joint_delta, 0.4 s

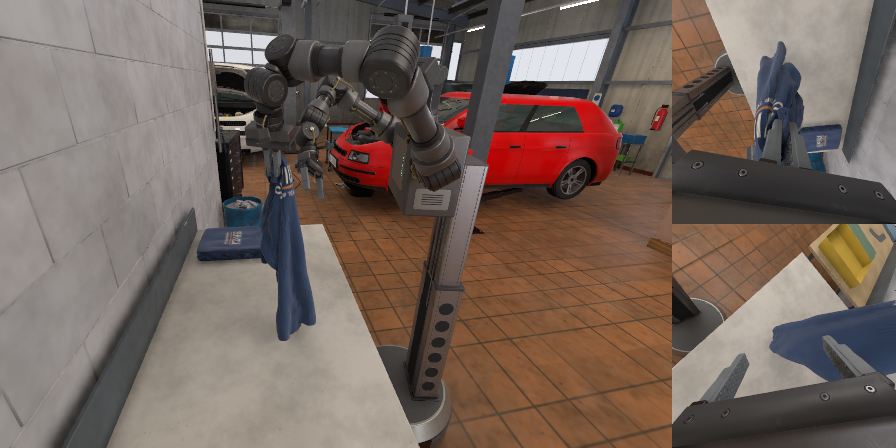R joints 123 1 -120 101 -13 26 -132, 437 140 476, -17 60 -78, 37 78 51, 103. L joints -34 145 39 87 -69 55 35, 529 349 593, 0 -25 -97, 98 -17 5, 8. Torso joints 932. Base. Camera 368 1154 805, -1 -91 -40, -100 -1 4

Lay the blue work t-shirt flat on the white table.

R442533523522532431548497 L508498474498525523396496
